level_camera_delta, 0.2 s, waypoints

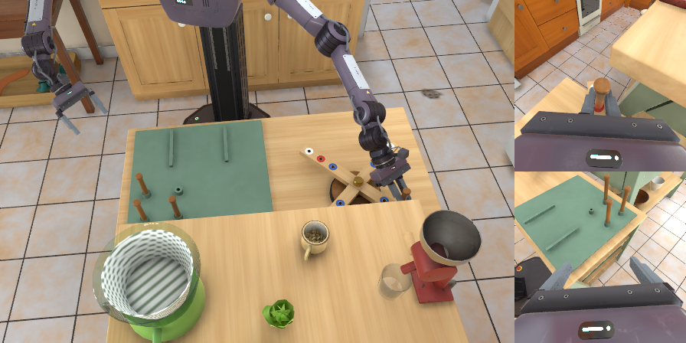R -595 1078 981, 55 71 -45, -58 -6 -81, 110. L 407 1136 689, 46 62 -64, -81 0 -58, 16. Camera 1268, -3 82 58, 100 3 0

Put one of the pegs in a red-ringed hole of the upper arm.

R500500500 L499512500501500500484
